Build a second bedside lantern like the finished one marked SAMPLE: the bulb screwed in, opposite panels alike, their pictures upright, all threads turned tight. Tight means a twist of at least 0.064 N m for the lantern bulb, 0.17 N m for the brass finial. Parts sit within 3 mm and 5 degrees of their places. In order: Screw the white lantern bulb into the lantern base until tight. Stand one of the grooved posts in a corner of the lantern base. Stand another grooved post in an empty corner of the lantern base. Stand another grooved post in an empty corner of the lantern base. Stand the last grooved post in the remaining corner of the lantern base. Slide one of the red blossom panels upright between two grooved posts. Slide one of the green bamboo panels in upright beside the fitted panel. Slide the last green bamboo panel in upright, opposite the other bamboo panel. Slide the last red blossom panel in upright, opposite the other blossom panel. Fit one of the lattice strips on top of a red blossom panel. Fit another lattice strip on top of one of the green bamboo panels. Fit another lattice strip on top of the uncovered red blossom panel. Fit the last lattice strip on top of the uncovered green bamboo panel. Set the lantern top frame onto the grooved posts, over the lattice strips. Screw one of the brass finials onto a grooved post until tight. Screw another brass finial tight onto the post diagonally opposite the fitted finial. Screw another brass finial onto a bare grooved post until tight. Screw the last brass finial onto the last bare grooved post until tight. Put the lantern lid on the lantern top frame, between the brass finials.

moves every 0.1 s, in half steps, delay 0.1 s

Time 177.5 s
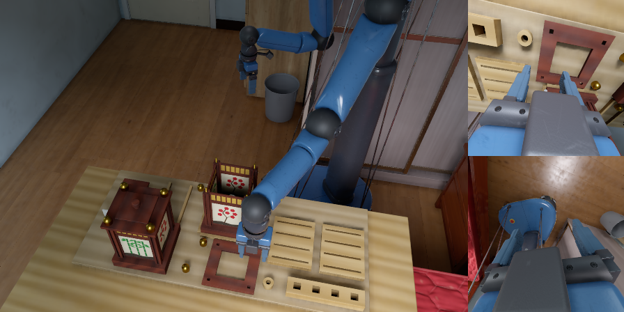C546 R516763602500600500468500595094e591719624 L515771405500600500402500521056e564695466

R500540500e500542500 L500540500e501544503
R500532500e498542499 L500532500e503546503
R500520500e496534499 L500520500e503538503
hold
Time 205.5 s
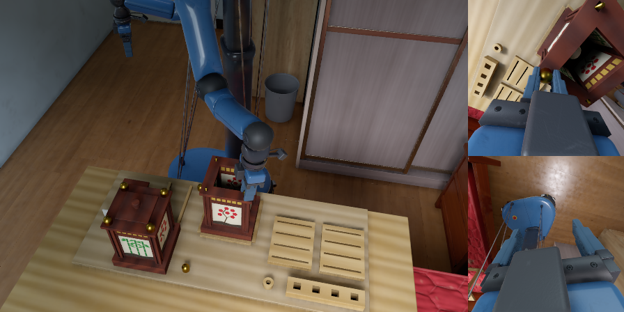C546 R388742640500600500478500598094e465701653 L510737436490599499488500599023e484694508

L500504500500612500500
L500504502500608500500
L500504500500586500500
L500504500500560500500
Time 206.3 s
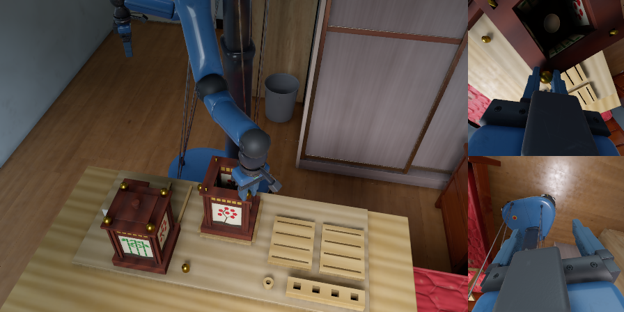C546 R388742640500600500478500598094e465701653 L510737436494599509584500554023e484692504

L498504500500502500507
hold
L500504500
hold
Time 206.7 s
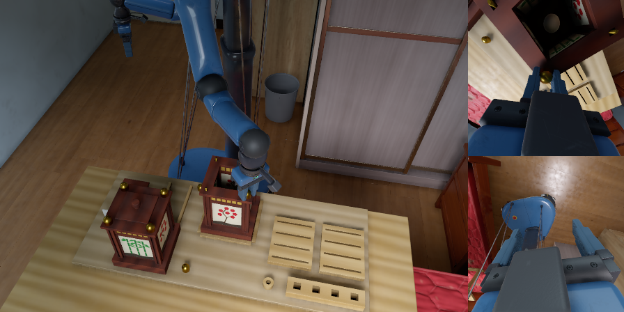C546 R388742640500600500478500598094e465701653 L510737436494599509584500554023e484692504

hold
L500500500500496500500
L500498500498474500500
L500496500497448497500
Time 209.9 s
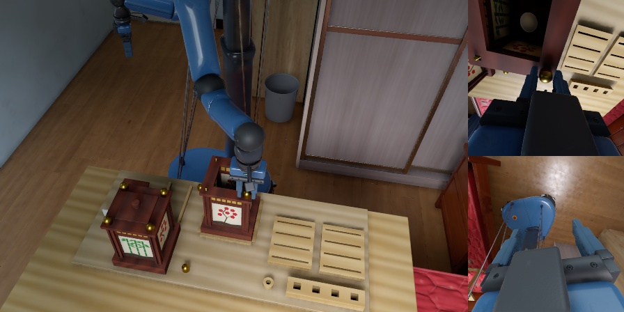C546 R388742640500600500478500598094e465701653 L510736436499600500600501493030e482695509

L500500500500472498500
L500500500500492500500
hold
hold
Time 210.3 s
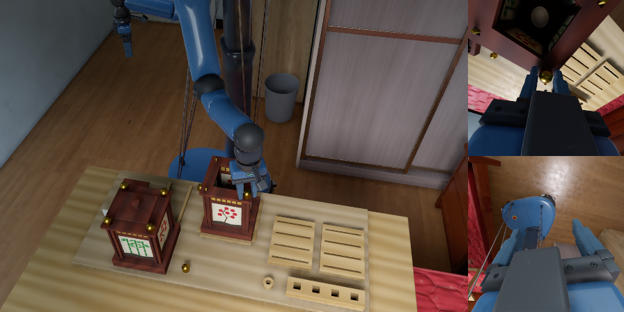C546 R388742640500600500478500598094e465701653 L510736436500600500598500519030e482695509

L500500500500500500469
hold
hold
hold
hold
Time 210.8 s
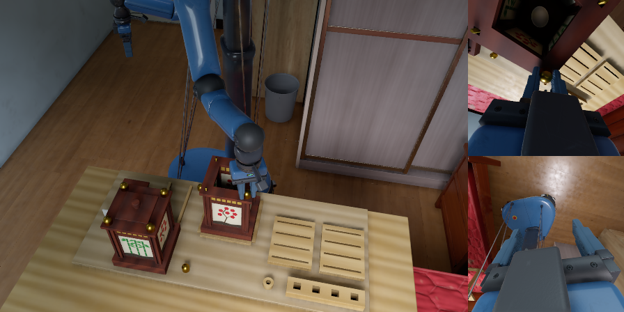C546 R388742640500600500478500598094e465701653 L510737436500600500598500519024e482695509

hold
L500500500500522500500
L500502500500558500500
L500504502500588500500
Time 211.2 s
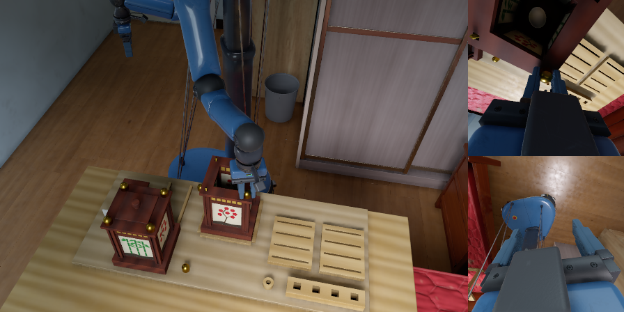C546 R388742640500600500478500598094e465701653 L510737436500600500600500506023e482695509

L500506502500606502500
L500506500500614502500
L500506500500616500500
L500506500500616500500
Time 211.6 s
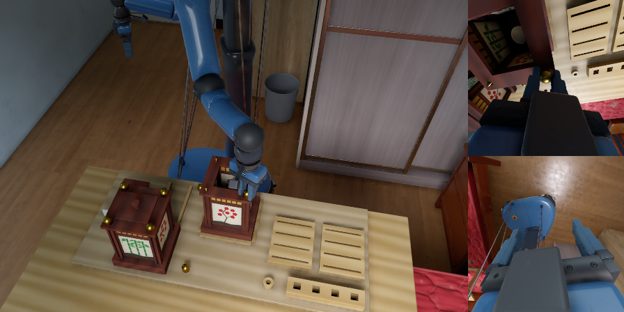C546 R388742640500600500478500598094e465701653 L510737436500600500573500432023e482694509

L500506500500616502500
L500506500500616502500
L500506500500616500500
L500506500500616500500
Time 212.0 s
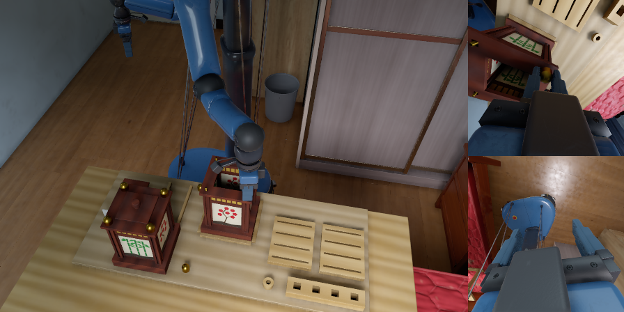C546 R388742640500600500478500598094e465701653 L510737436500600500493500400023e482695509

L500506500500616502500
L500506500500616502500
L500506500500616500500
L500506500500616500500
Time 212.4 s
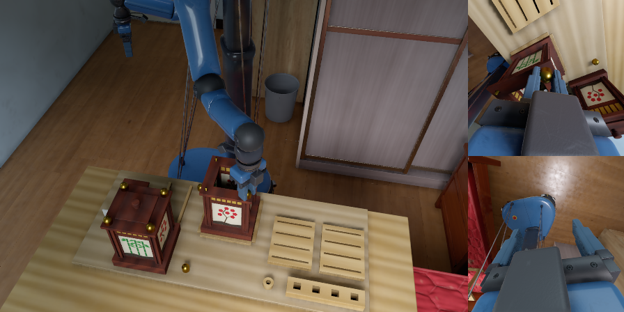C546 R388742640500600500478500598094e465701653 L510737436500600500418500443023e482695509

L500506500500616500500
L500506500500616502500
L500506500500618502500
L500506500500616500500
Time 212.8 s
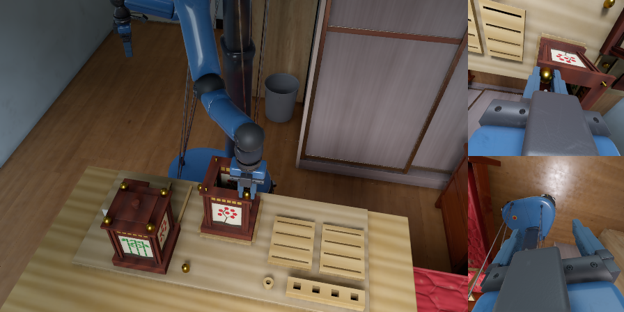C546 R388742640500600500478500598094e465701653 L510737436500600500404500529023e482695509

L498506500500616500500
L498506500500616500500
L500506500500616502500
L500506500500618502500
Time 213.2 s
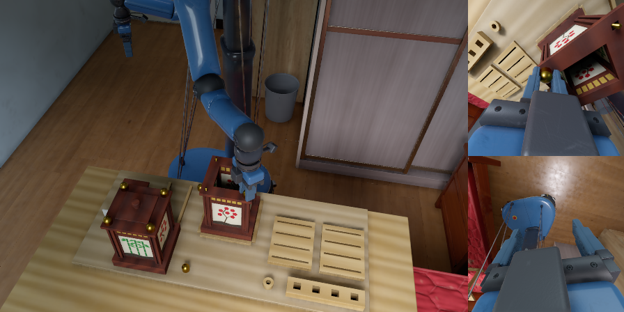C546 R388742640500600500478500598094e465701653 L510737436500600500462500593023e482695509

L500506500500616500500
L498506500500616500500
L498506500500616500500
L500506500500602500500
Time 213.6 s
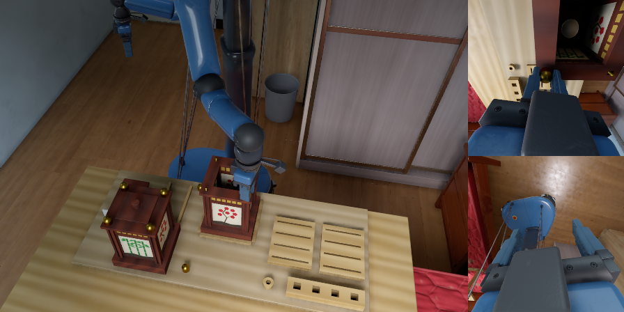C546 R388742640500600500478500598094e465701653 L510737436500600500549500587023e482695509

L500506500500576502500
L500506500500546502500
L500506500500520500500
hold
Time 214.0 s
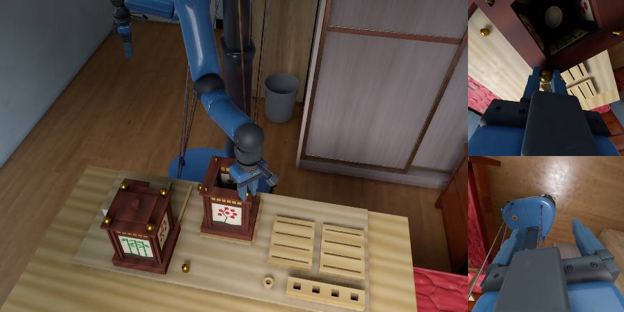C546 R388742640500600500478500598094e465701653 L510737436500600500584500554023e482695509

hold
L500506500500498500510
L500506500500498500507
hold
hold
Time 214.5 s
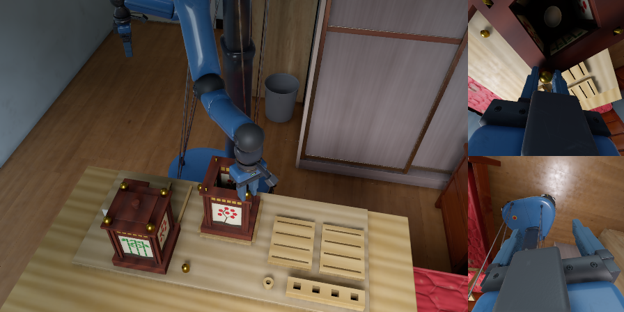C546 R388742640500600500478500598094e465701653 L510737436500600500585500553033e482695509

L500500500500494500500
L500498502500460500500
L500498502500424500500
L500498500500402500500
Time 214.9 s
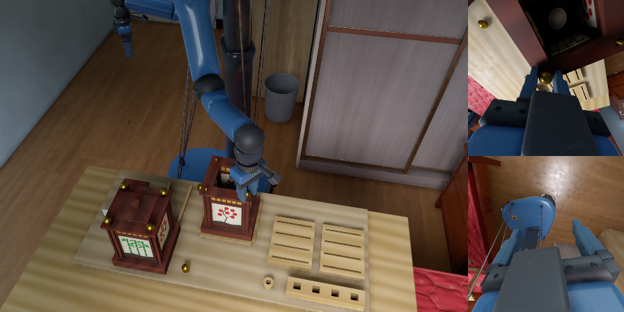C546 R388742640500600500478500598094e465701653 L510738436500600500571500570030e482695509

L500498500500390500500
L500498500500384500500
L500498500502384500500
L500498500502384500500
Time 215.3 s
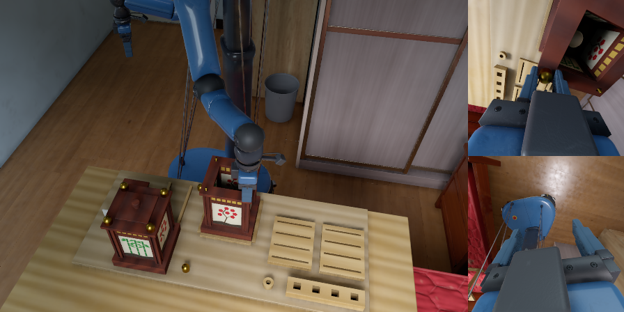C546 R388742640500600500478500598094e465701653 L510737436499600500494500600030e482695509

L500498500500384498500
L500498500500384498500
L500498500500384500500
L500498500500384500500
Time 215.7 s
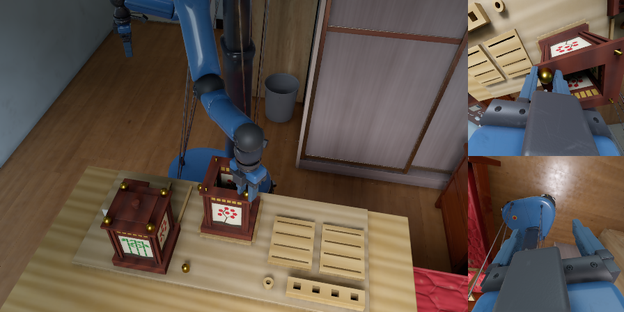C546 R388742640500600500478500598094e465701653 L510737436500600500419500558030e482695509

L500498500502384500500
L500500500502384500500
L500500500500384500500
L500500500500386500500
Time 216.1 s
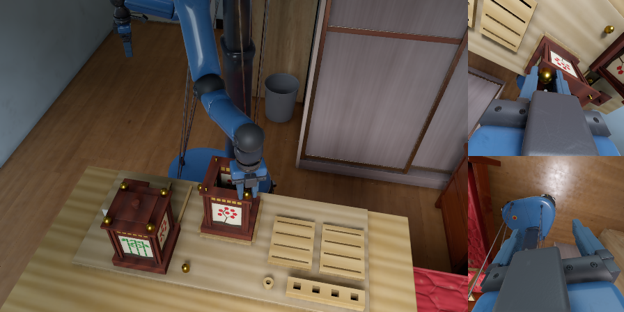C546 R388742640500600500478500598094e465701653 L510737436500600501404500473030e482694509

L500498500500386500500
L500498500500384500500
L500500500500384500500
L500500500500384500500
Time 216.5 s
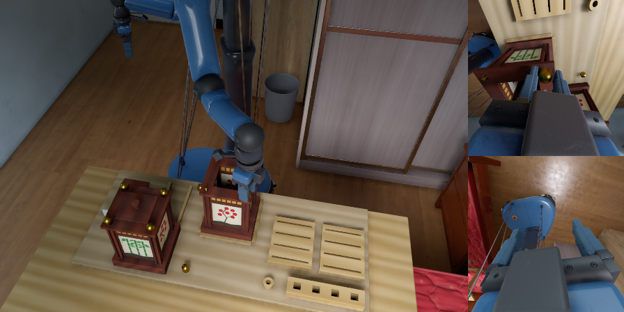C546 R388742640500600500478500598094e465701653 L510737436499600500460500408030e482695509

L500500502500384500500
L500500502502384500500
L500500500502386500500
L500498498500386498500
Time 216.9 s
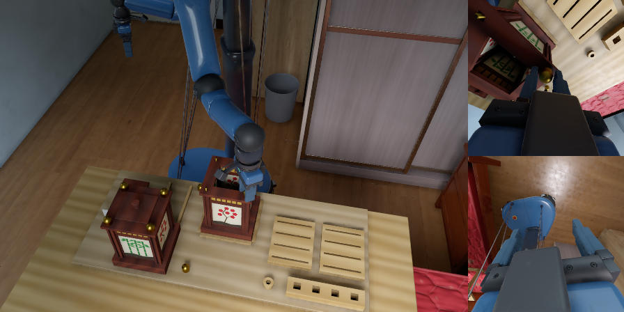C546 R388742640500600500478500598094e465701653 L510737436499600500547501412030e482695509

L500500500500384498500
L500500500500384500500
L500500500500388500500
L500498500500412500500
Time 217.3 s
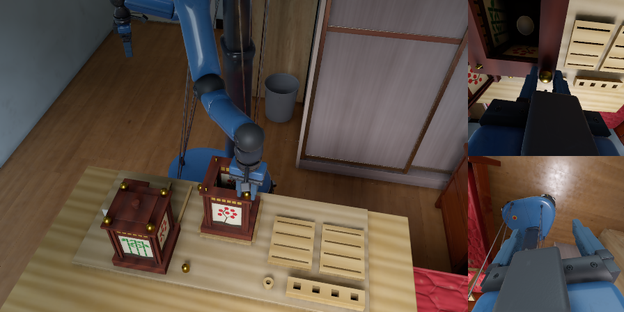C546 R388742640500600500478500598094e465701653 L510737436499600500598501481030e482695509

L500500500500440500469
L500500500500468500500
hold
hold
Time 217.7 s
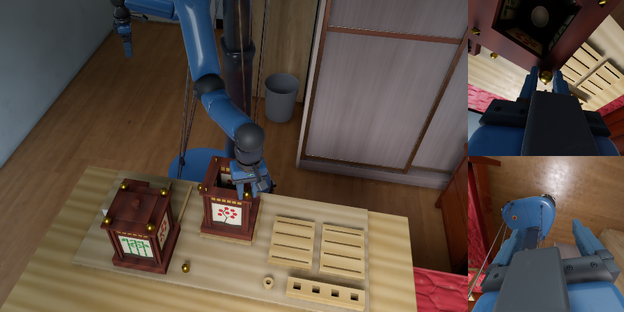C546 R388742640500600500478500598094e465701653 L510737436499600500598501520030e482695509

hold
hold
L500500502500506500500
L500502500500540500500
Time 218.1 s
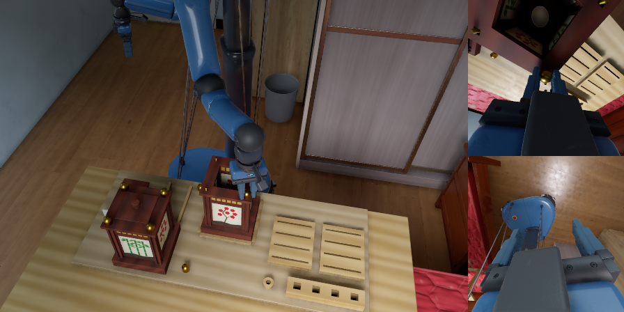C546 R388742640500600500478500598094e465701653 L510737436499600500598501519023e482695509

L500504500500576500500
L500506500500600500500
L500506500500612500500
L500508500500616500500
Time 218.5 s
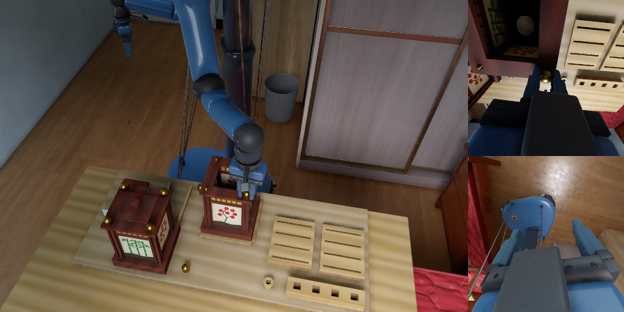C546 R388742640500600500478500598094e465701653 L510737436499600500591501459023e482695509

L500508500500616500500
L500508500500616500500
L500508500500616500500
L500508500500618502500
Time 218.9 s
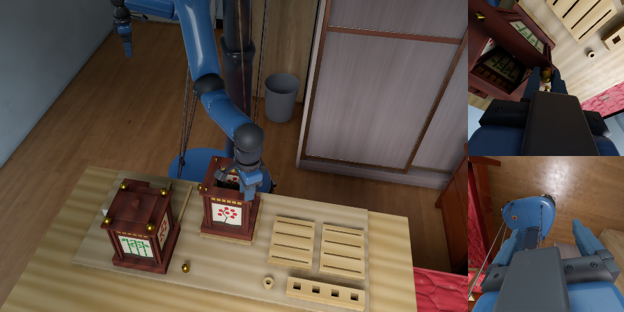C546 R388742640500600500478500598094e465701653 L510737436500600501526501403023e482694509

L500508500500618502500
L500508500500616502500
L500508498500616502500
L500508498500618502500
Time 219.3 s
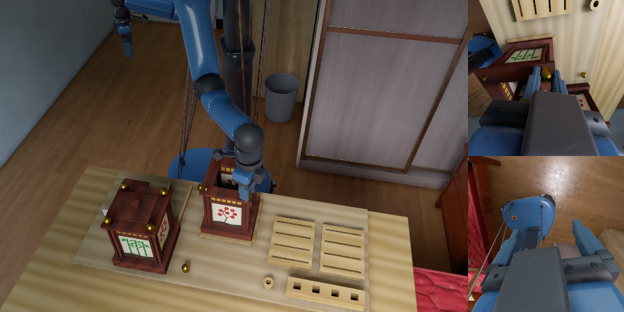C546 R388742640500600500478500598094e465701653 L510737436500600501441500419023e482695509

L500508500500618502500
L500508500498618502500
L500508500500616502500
L498508500500616500500
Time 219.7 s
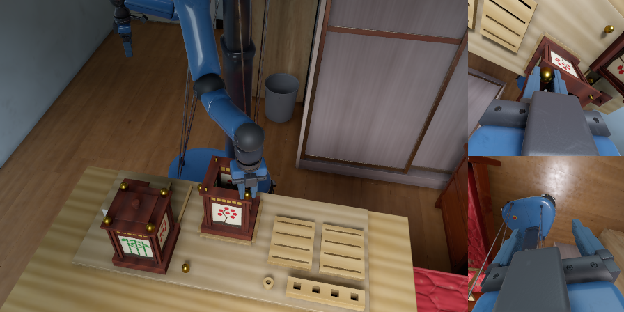C546 R388742640500600500478500598094e465701653 L510737436500600500400500496023e482695509

L498508500500616500500
L500508500500618500500
L500508500500618502500
L500508500500616500500
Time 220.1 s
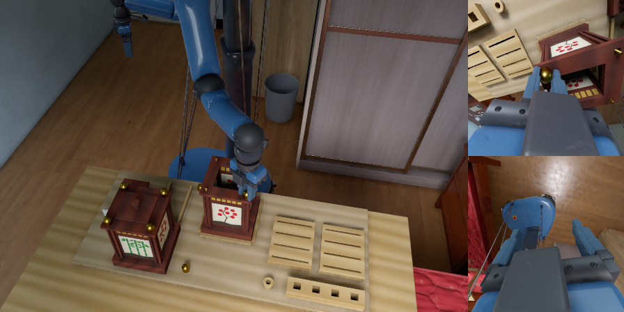C546 R388742640500600500478500598094e465701653 L510737436500600500434500575023e482695509

L500508500500616500500
L500508500500616500500
L500508500500618500500
L498508500500618500500
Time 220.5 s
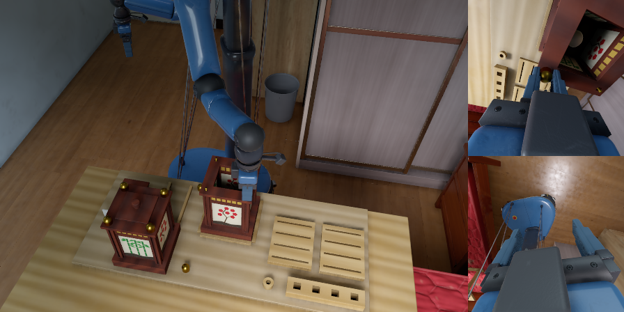C546 R388742640500600500478500598094e465701653 L510737436500600500517500599023e482695509

L498508500500612500500
L500508500500590500500
L500508500500562500500
L500508500500532500500
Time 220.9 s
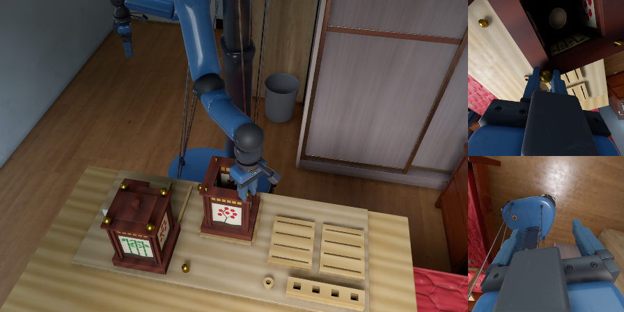C546 R388742640500600500478500598094e465701653 L510737436500600500579500561023e482695509

hold
hold
L500508500500500500510
L500508500500500500508
hold
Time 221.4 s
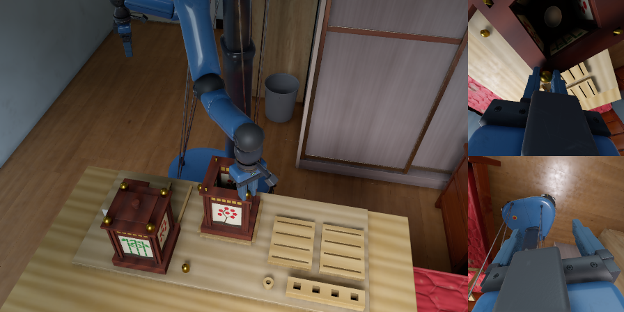C546 R388742640500600500478500598094e465701653 L510737436500600500584500553023e482695509

hold
L500502498500494500500
L500498500500462500500
L500496500500424500500
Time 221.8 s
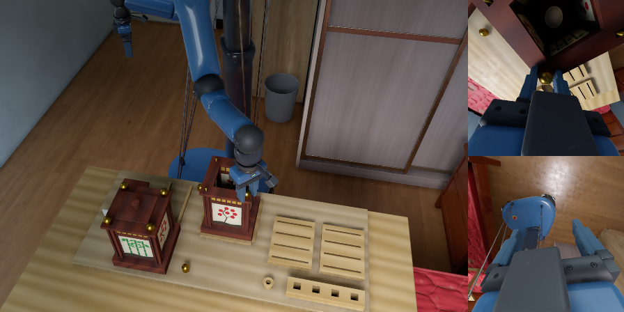C546 R388742640500600500478500598094e465701653 L510738436500600500581500559031e482695509

L500496500500400500500
L500498500500390500500
L500498500500386500500
L500498500500384500500
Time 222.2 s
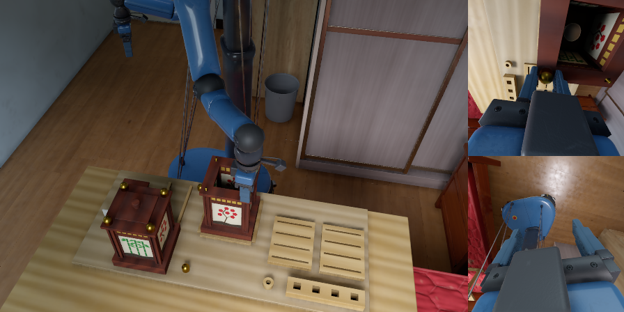C546 R388742640500600500478500598094e465701653 L510737436499600500517500599031e482695509

L500498500502384500500
L500498500502384500500
L500498500500384500500
L500498502500386498500
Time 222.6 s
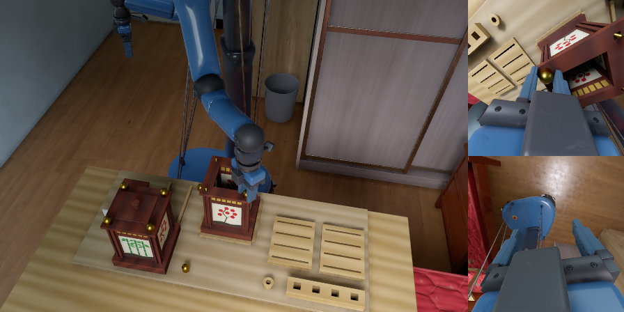C546 R388742640500600500478500598094e465701653 L510737436499600500434499575031e482695509

L500498502502384500500
L500500500500384500500
L502500500500384500500
L500500500502384500500
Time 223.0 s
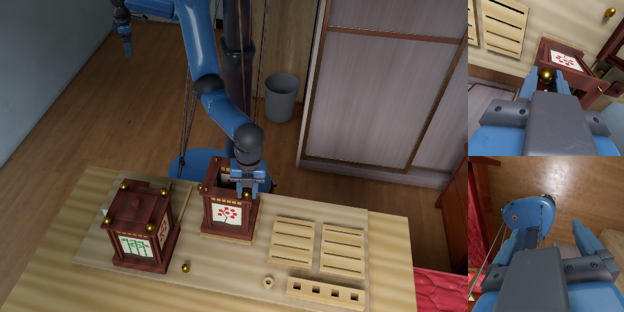C546 R388742640500600500478500598094e465701653 L510737436500600500400500495031e482695509

L500498500502386500500
L500498500500384500500
L500500500500384500500
L500500500500386500500
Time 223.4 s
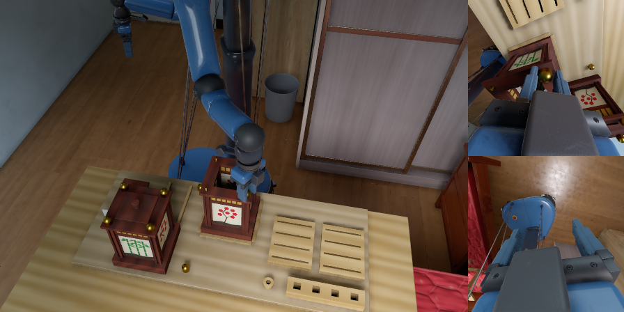C546 R388742640500600500478500598094e465701653 L510737436499600500441500419031e482695509

L500500500500386498500
L500500500500384498500
L500500500500384500500
L500500500500384500500
